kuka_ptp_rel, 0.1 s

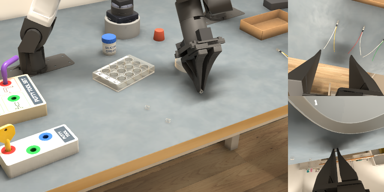R joints 52 22 107 31 126 58, 369 -25 814, 64 -15 -76, 22 97 0, 7. L joints 1 26 75 81 90 -1, 398 295 912, -3 -1 -100, 4 100 -1, 75. Camera 1064 -676 1386, -69 49 -54, 57 82 2

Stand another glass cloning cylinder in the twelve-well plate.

R: PTP_REL {A1 -0.96, A2 0.00, A3 -1.96, A4 3.31, A5 -2.06, A6 1.32}
R: GRIP(0.0)
